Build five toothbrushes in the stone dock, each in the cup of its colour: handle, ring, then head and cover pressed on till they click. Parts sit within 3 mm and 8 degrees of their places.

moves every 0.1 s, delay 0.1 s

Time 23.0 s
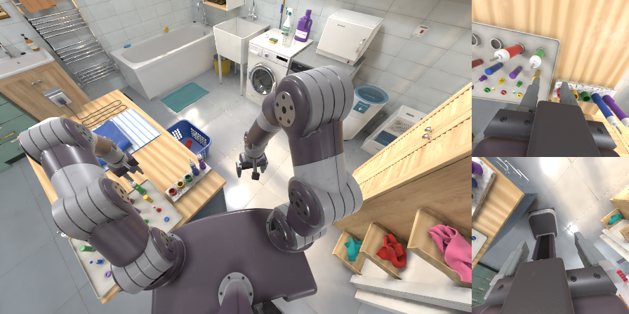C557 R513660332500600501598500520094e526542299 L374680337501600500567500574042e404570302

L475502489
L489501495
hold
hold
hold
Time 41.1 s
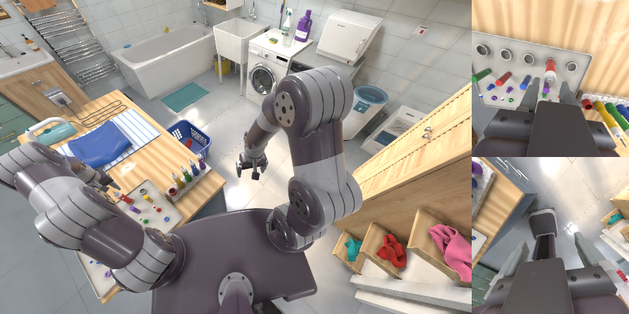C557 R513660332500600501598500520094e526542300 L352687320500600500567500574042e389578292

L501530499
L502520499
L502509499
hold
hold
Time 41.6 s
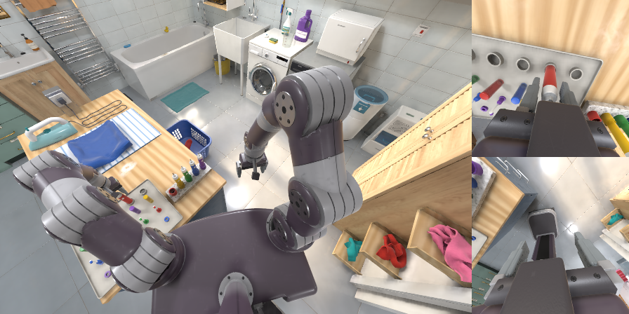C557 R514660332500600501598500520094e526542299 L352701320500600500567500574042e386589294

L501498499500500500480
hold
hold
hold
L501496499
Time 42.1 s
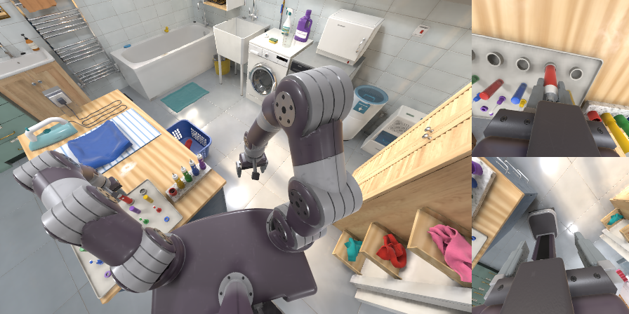C557 R514660332500600501598500520094e526542299 L352701320501600500567500574027e386589294

L502483500
L505468501
L515458502
L527455504
L539463507500500500500
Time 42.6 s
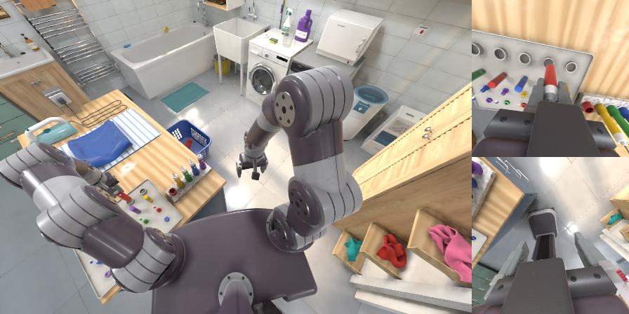C557 R514660332500600501598500520094e526542299 L357688320500600500567500574027e390579293

L548475509
L555486509
L556494510
L557501510
L557505510
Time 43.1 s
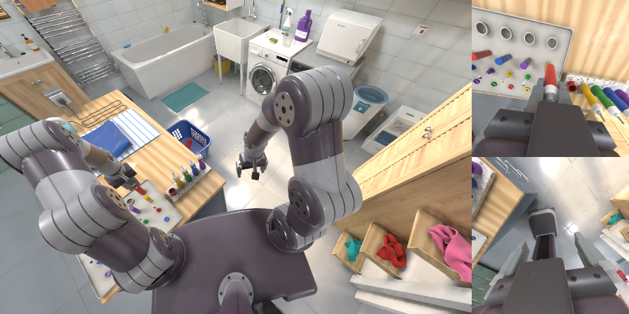C557 R513660332500600500598500520094e526542300 L382679325499600500567501574027e405565295

L556509509
L554511509
L546510508
L535508505
L520505502
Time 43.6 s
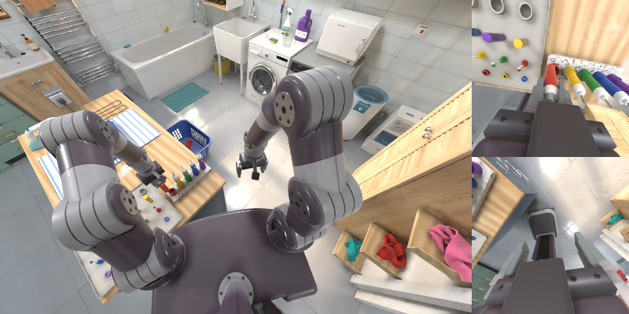C557 R513660332500600501598500520094e525542299 L408684330499600500567501574027e419564301

hold
hold
hold
L501503499
L502508499
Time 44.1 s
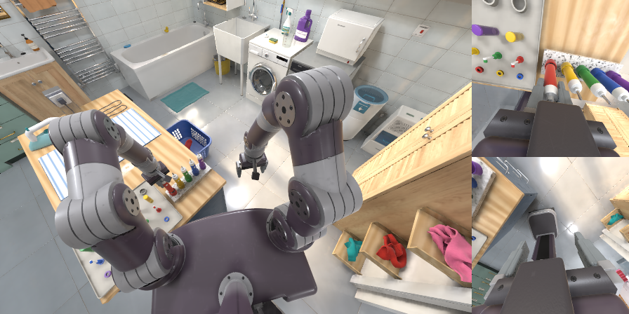C557 R513660332500600501598500520094e526542299 L411685330500600500567500574027e422565303

L502514499
L502517499
L501518499
L501516499
L500509499
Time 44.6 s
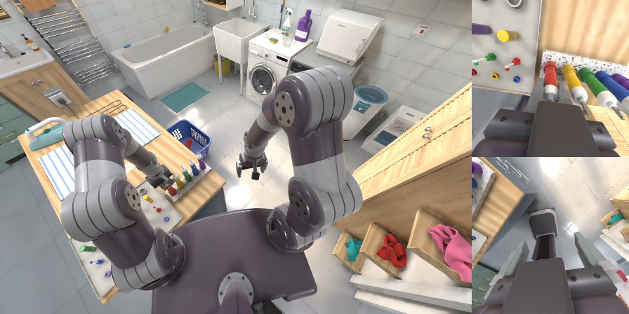C557 R513660332500600501598500520094e526542299 L411694330500600500567500574027e421571307

hold
hold
L501500499
L501500499500501500515
hold
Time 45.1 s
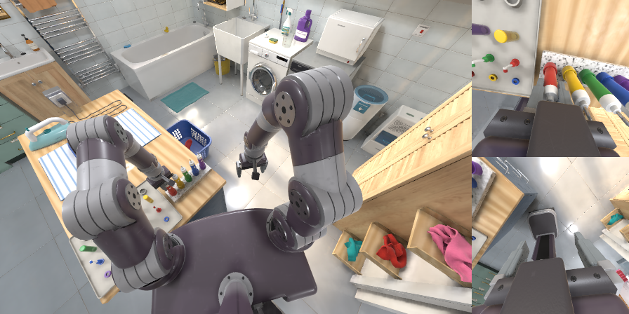C557 R513660332500600501598500520094e525542300 L411695330500600500567500574030e420573308

L500500499500500500500
hold
L501496499
L501483499
L500468499
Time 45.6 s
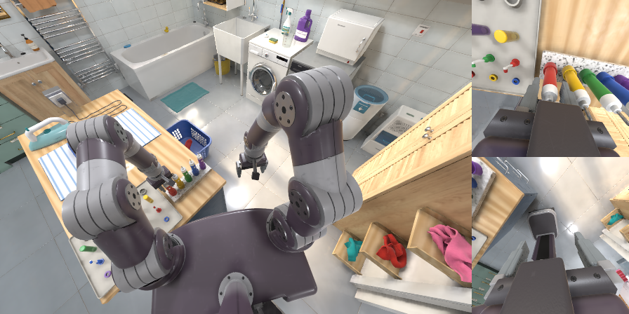C557 R513660332500600501598500520094e526542299 L411694330500600500568500574042e420573307

L498455496
L495450490
L487458477500499500500
L479472463499497500500
L474488455499495500500
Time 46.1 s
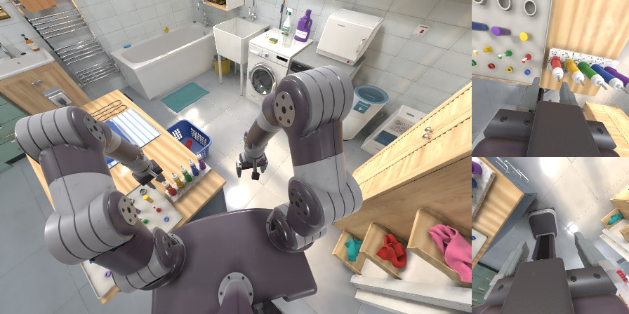C557 R513661332500600500598500520094e525542299 L407673324500600501567499574042e422557295

L471499452499494500500
L471506451499494500500
L472510451499495500500
L473513452499495501500
L473516451499495501500
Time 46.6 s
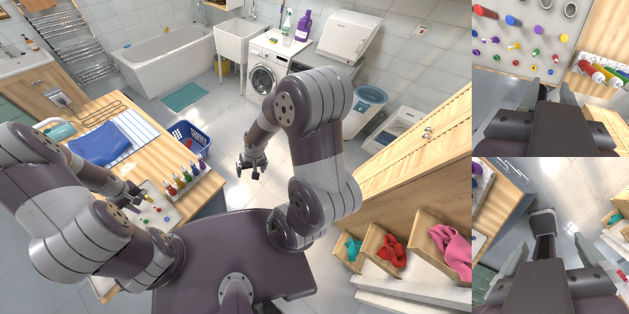C557 R513660332500600500598500520094e526542300 L392675300501600501559499581042e413553282

L473517452500495501500
L474519452500495500500
L474520453499495500500
L473521453499496501500
L474521454499496501500
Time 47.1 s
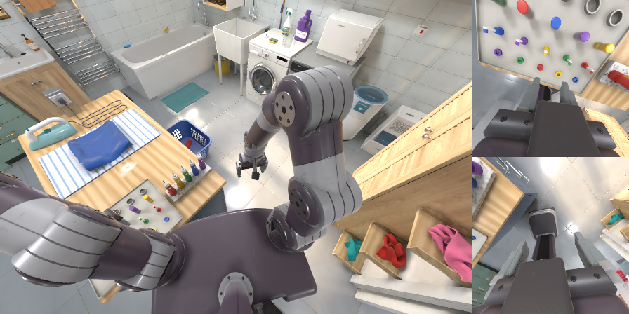C557 R513660332500600501598500520094e526542300 L377685276501600501552499586042e398560270

L474522453499495501500
L474522453499494501500
L474523454499494501500
L475523454499494501500
L476523456499494501500
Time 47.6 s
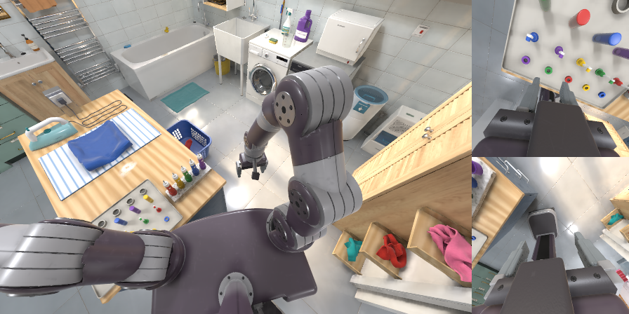C557 R513660332500600501598500520094e526542300 L363697253500600501544499590042e385572253

L480520463499493501500
L485515472499493501500
L492508484
hold
hold
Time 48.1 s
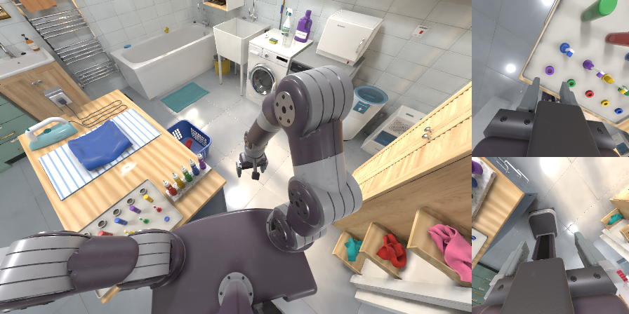C557 R514660332500600501598500520094e526542300 L355704239500600500535500594042e379582242

L501499500
L500502499500500500500
L500513499
L500526499
L501535500
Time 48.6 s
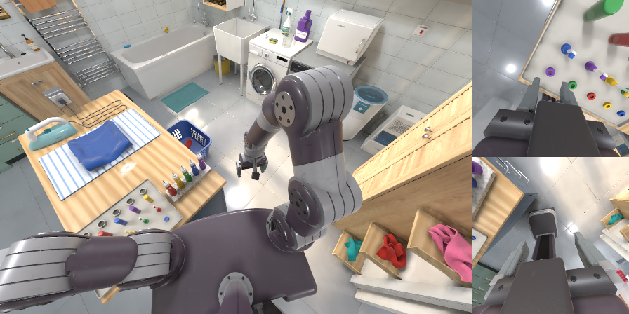C557 R513660332500600501598500520094e526542300 L354708238500600500535500594042e378584241

L501536500
L502529500
L502520500
L502509500
L501502500
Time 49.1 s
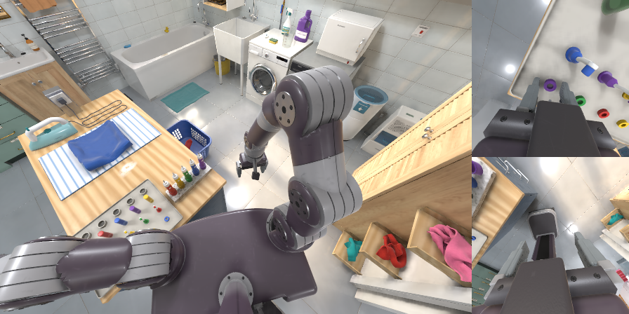C557 R514660332500600501598500520094e526542300 L354724238500600500535500594042e374599241

hold
L501499500500500500476
hold
hold
hold
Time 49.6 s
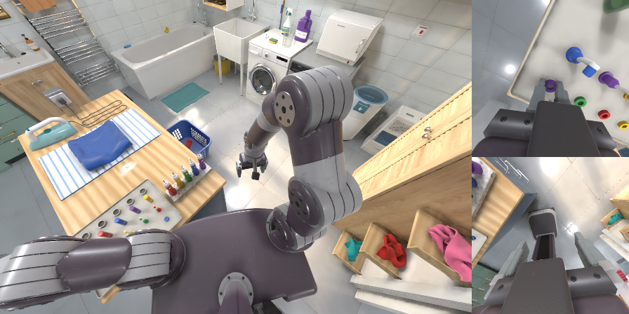C557 R514660332500600501598500520094e526542300 L354724238500600500535500594023e374600241

L501497501
L504485504
L508472510
L515465521
L522465530
L526467536
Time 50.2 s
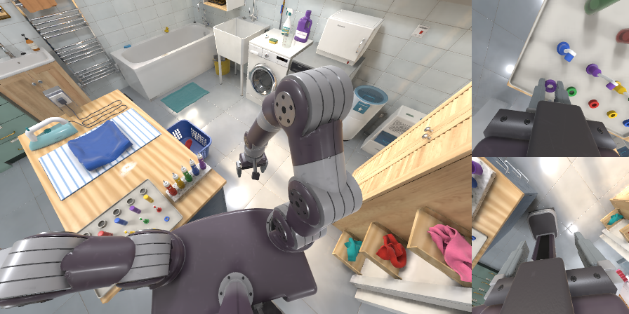C557 R514660332500600501598500520094e526542300 L357714243499600500535500594023e377590245

L528469539
L529472540
L529474540
L529474541
L530475542
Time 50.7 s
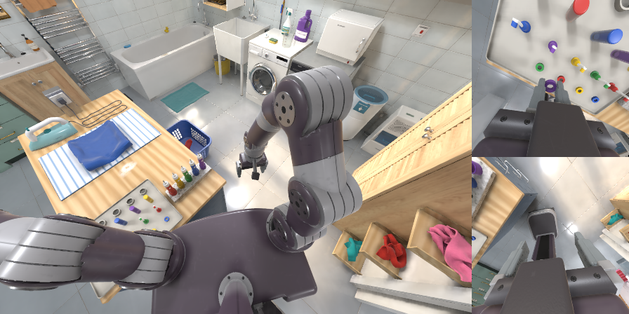C557 R513660332500600501598500520094e526542300 L371699263499600500535500594023e385574260

L531477542
L530478542
L530479542
L530480543500500500500
L531481544
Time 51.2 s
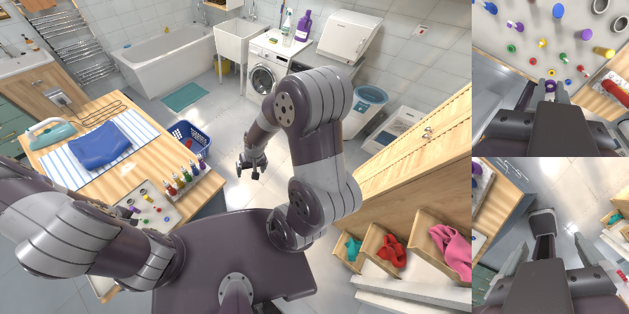C557 R513660332500600501598500520094e526542300 L387688284499600500535500594023e399562277

L532481544
L532483544
L531484544
L531485545
L532487545500500499500
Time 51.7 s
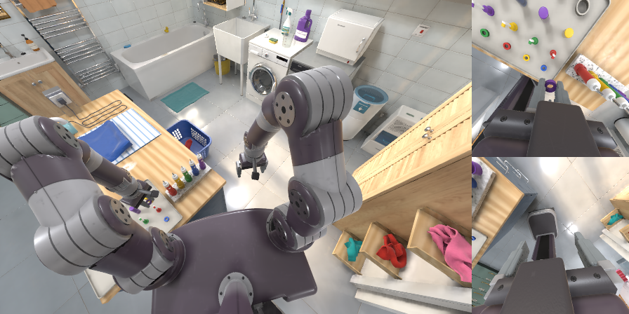C557 R513660332500600501598500520094e525542300 L403679307499600500535501594023e416556289

L532488545
L532489545
L532491545
L532492545
L532494546
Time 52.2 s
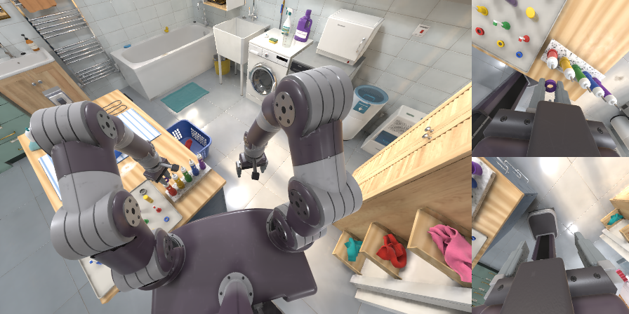C557 R513660332500600501598500520094e525542300 L419673331499600499535501594023e429555298

L532496545
L533499546
L533502546
L532505545501500500500
L530508544
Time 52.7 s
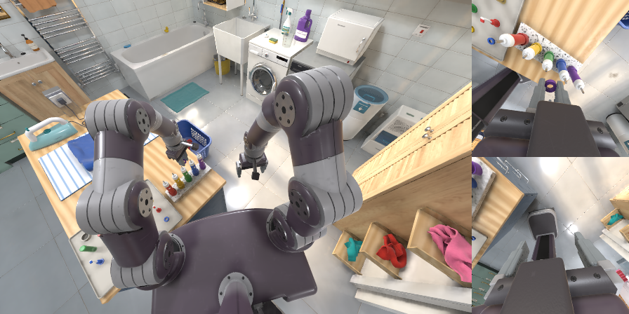C557 R513660332500600501598500520094e525542299 L436672354500600499535501594023e440563309

L525509536
L520508527
L511504514
L504501505
L500499500
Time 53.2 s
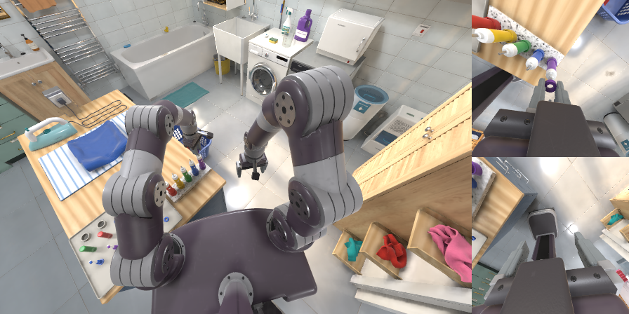C557 R513661332500600501598500520094e525542299 L448675370500600499535501594023e446573318

hold
hold
hold
hold
L499499498
hold
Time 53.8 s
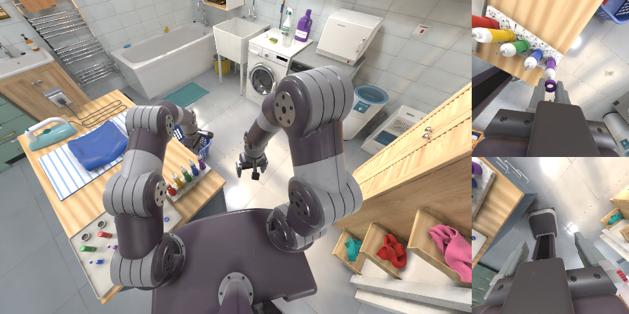C557 R513661332500600500598500520094e525542299 L448675371500600500535500594023e446574318

hold
L500499499
hold
L501503499
L502511498
L502515497
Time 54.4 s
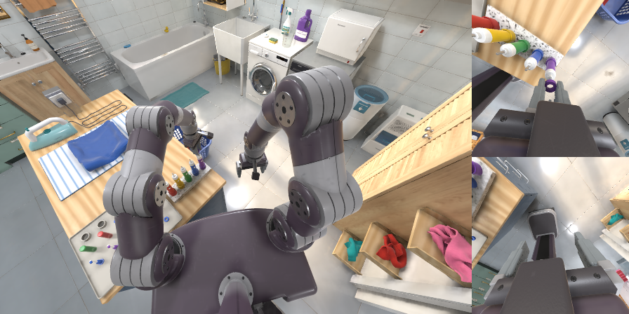C557 R513660332500600501598500520094e525542299 L448677371500600500535500594023e446574318

L501515498
L500511499
L500508499
L500507499
L500508498
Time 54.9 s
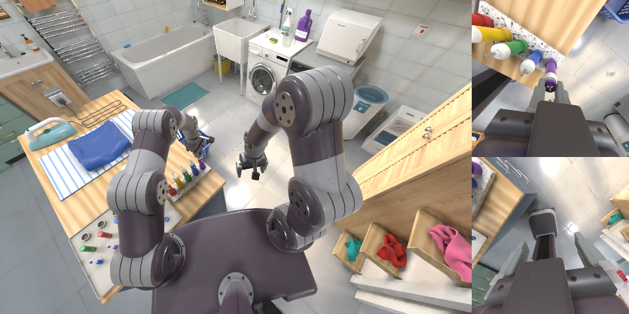C557 R513661332500600501598500520094e525542299 L448683371500600500535500594023e446578320

L500506498
L500503499
hold
hold
L500500498500500500520
hold
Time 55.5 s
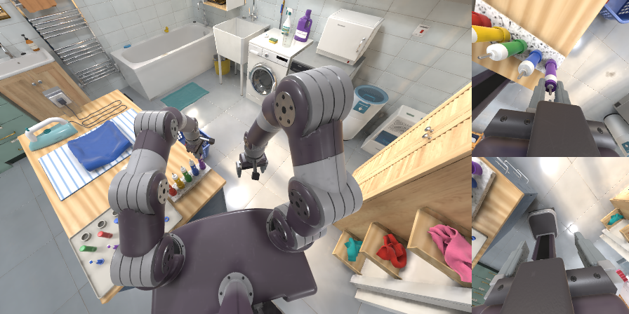C557 R513661332500600501598500520094e525542299 L448685371500600500535500594023e446580321

hold
hold
L500497499
L499485497
L497471494
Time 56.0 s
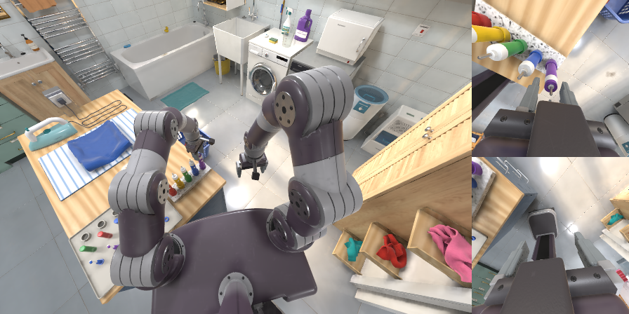C557 R513660332500600501598500520094e525542299 L448685370500600500535500594043e446580321

L491464483
L485466471
L479478461
L475492454
L474504452
